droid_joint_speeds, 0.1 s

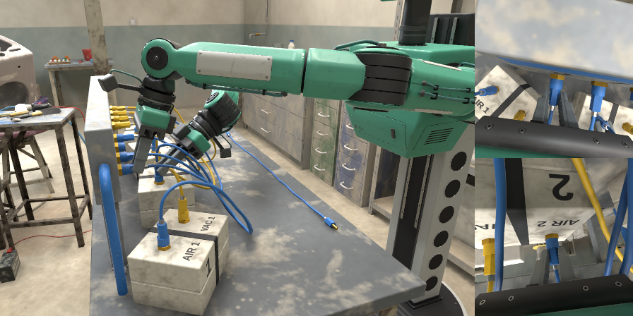R joints 94 15 -101 83 -139 58 78, 794 27 937, 80 14 -58, -17 99 0, 15. L joints 102 15 -98 48 -90 77 -147, 854 153 1005, 34 0 -94, -1 -100 0, 15. Torso joints 535. Base. Camera 891 830 1270, -32 -88 -36, -94 34 -1

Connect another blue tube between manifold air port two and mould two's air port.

[0.00, 0.01, -0.01, 0.03, -0.03, 0.02, 0.02, 1.00, 0.00, -0.01, 0.01, 0.00, 0.01, 0.01, -0.01, 1.00, 0.000, 0.000, 0.000, 0.00]
